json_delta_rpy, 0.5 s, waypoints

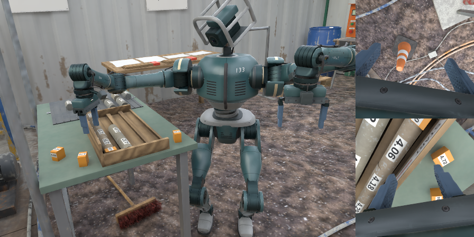R 483 -488 123, -1 1 -100, 100 0 -1, 64. L 478 251 163, 0 0 -100, 0 100 0, 110. Base. Camera 1321 57 507, -90 -22 -37, -22 98 -5

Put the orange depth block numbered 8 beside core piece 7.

{"right": {"position": {"x": 65.5, "y": -13.6, "z": 0.1}, "rotation": {"roll": -0.6, "pitch": -0.6, "yaw": 22.3}}, "left": {"position": {"x": 0.0, "y": -0.1, "z": 0.3}}, "base": {"forward": -0.1, "left": -0.1, "turn_left": 0.0}}
